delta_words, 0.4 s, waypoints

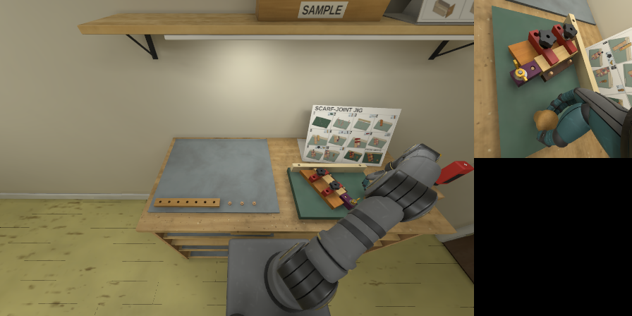R 579 592 332, 27 87 -42, -48 50 72, 33, tips 12 15 105, 20 60 105, 6 61 105. Base. Head 0 49. Camera 1544, 0 75 66, 100 0 0

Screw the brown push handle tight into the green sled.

R right 4 down 1 near 1 cw 65 close 14t502519496i499492498m500493498 B500500500
